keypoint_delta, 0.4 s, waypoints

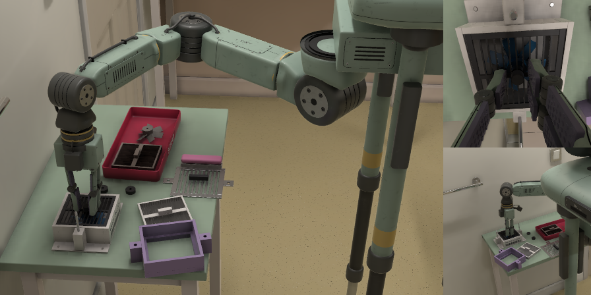R -282 893 1174, 1 100 -9, 99 -2 -13, 24. Base. Camera 1690, 0 54 84, 100 0 0

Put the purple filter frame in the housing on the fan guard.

R508475489498499517499501525
